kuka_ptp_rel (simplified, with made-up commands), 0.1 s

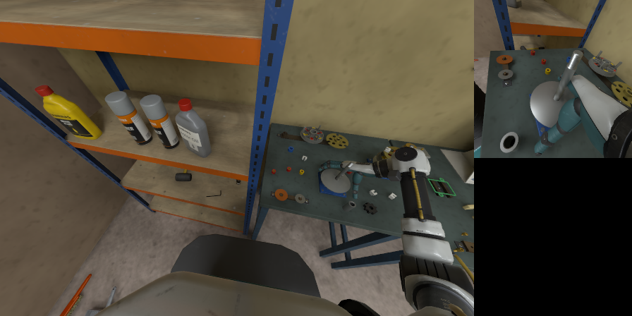R joints 22 40 85 82 -93 -33, 448 -338 29, -28 30 -91, 70 71 2, 96, tips 15 -31 112, 21 126 111, 4 124 114, -13 124 111, -29 120 90. Torso joints 360. Base. Head 9 51. Camera 80 7 604, 60 10 -79, 15 -99 -1

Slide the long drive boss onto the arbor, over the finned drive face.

; hold
